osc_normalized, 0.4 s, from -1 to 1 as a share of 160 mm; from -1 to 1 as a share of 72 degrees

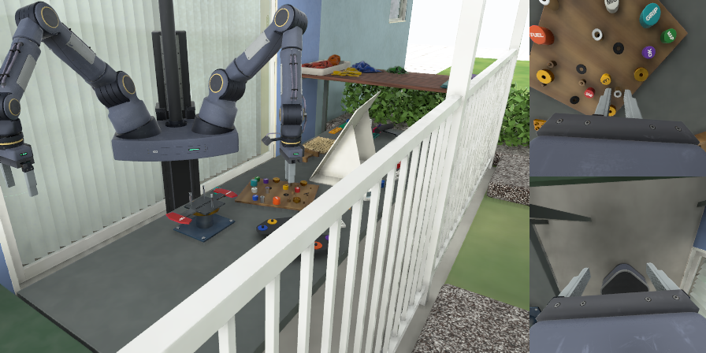R 480 -421 131, 0 0 -100, -69 -73 0, 103. L 352 378 39, -1 0 -100, -100 -6 1, 23. Base. Camera 1619 34 597, -90 18 -39, 20 98 0

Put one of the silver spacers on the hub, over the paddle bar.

[0.000, 0.000, 0.000, 0.000, 0.000, 0.000, -0.87, 0.001, 0.002, -0.064, 0.000, 0.000, 0.000, 0.58, 0.000, 0.000, 0.000]
